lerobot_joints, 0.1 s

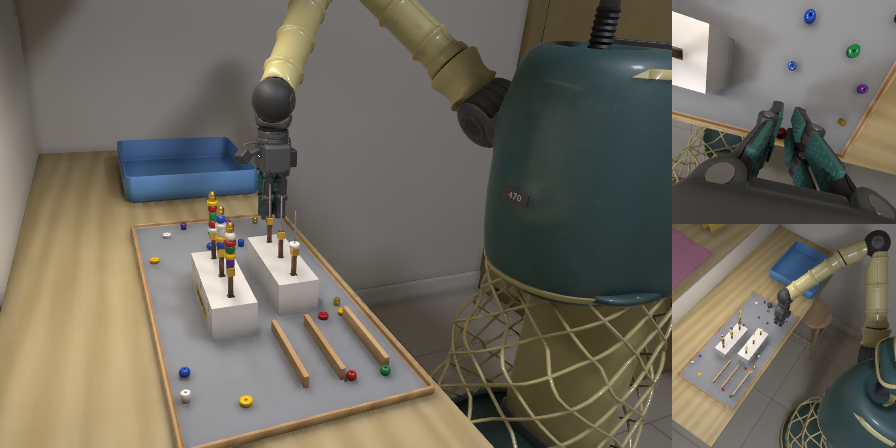R joints 150 43 16 126 -65 -51 52, 580 -317 82, 0 0 -100, -11 -99 0, 13. Torso joints 539. Camera 1023 678 499, -48 -79 -38, -87 50 6
{"j1.pos": 150.3, "j2.pos": 42.8, "j3.pos": 15.5, "j4.pos": 126.0, "j5.pos": -65.0, "j6.pos": -50.8, "j7.pos": 52.5, "grip.pos": 12, "t1.pos": 538.6}

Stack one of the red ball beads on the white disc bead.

{"j1.pos": 151.7, "j2.pos": 41.0, "j3.pos": 19.6, "j4.pos": 124.8, "j5.pos": -60.0, "j6.pos": -54.3, "j7.pos": 52.0, "grip.pos": 0, "t1.pos": 538.9}
